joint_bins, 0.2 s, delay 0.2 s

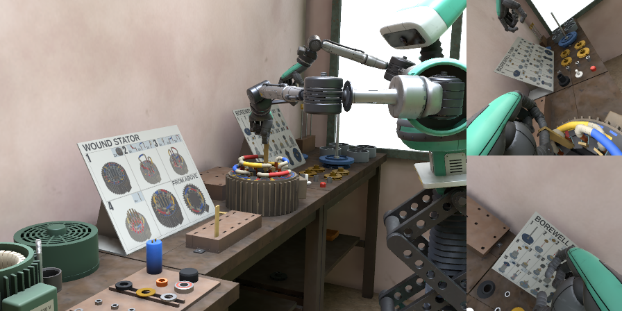R joints 147 82 -121 96 84 -80 27, 501 -473 1064, -12 3 -99, 96 -26 -12, 12, tips 18 28 107, 17 67 107, 7 43 74, -10 40 65, -22 39 59. L joints 100 19 -93 77 116 -48 -37, 541 -106 945, 3 -13 -99, -9 99 -14, 0, tips 17 -37 106, 20 -52 108, 7 -45 64, -10 -42 58, -22 -41 52. Torso joints 220. Base. Camera 260 1711 1250, 21 -96 -18, -98 -21 1

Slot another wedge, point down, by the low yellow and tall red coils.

128 128 128 128 128 128 128 32 128 128 128 128 128 128 128 128 128 128 128 128 128 128 128 124 128 127 128 126 130 126 1 128 128 128 128 128 128 128 128 128 128 128 128 128 128 128 128 128 128 128
